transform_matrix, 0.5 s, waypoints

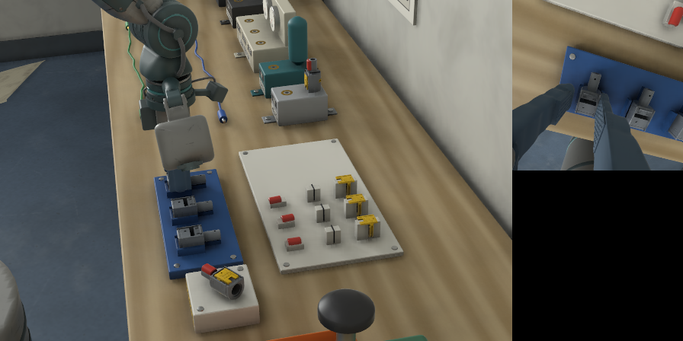R 382 210 37, 0 0 -100, 19 -98 0, 34. Base. Camera 525 -846 681, -2 86 -51, 100 0 -5
matrix: 0.982 0.188 -0.003 0.382 0.188 -0.982 -0.002 0.210 -0.003 0.001 -1.000 0.037; gripper: 0.034
base: 0.000 0.000 0.000

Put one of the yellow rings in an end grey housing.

matrix: 0.994 0.107 -0.004 0.389 0.107 -0.994 -0.002 0.206 -0.004 0.002 -1.000 0.063; gripper: 0.031
base: -0.001 0.000 0.000
